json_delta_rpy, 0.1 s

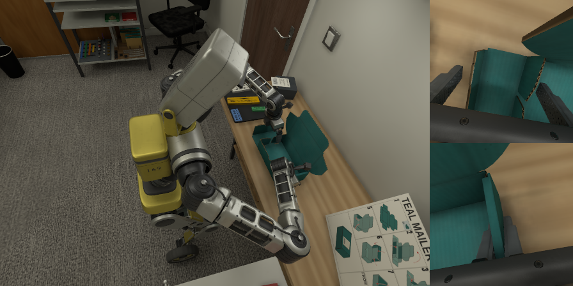R 499 -149 20, 59 0 -81, 1 -100 0, 9. L 503 107 49, 23 -4 -97, 0 -100 4, 110. Base. Camera -23 -491 919, 21 55 -81, 96 -27 7

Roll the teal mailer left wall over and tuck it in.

{"right": {"grip": 0.06}, "left": {"position": {"x": 0.2, "y": -2.6, "z": -9.1}}}
